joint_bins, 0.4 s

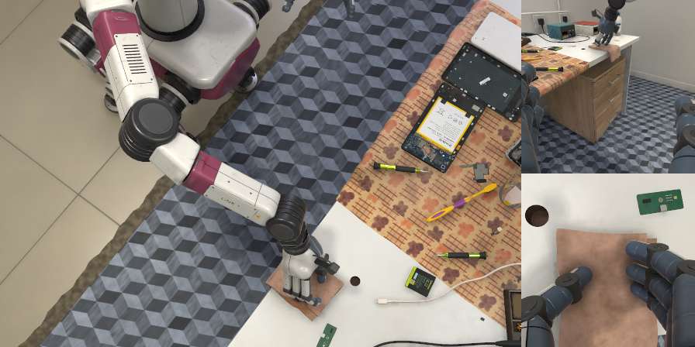R joints 114 41 61 58 -95 -46 110, 825 -439 26, 47 -16 -87, 4 -98 20, 31, tips 0 -24 144, 23 25 147, 0 25 147, -23 29 147. L joints 135 35 7 143 -75 70 53, 462 80 132, 52 -85 -7, -85 -52 -6, 126, tips 0 76 145, 23 -74 147, 0 -74 147, -23 -74 147. Torso joints 106. Camera 937 -771 1689, -20 27 -94, 80 60 -1

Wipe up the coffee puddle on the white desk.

127 114 126 119 130 127 134 77 128 127 128 128 128 128 128 128 128 128 126 128 128 128 128 128 128 128 128 255 128 128 128 128 128 128 128 128 128 128 128 128 128
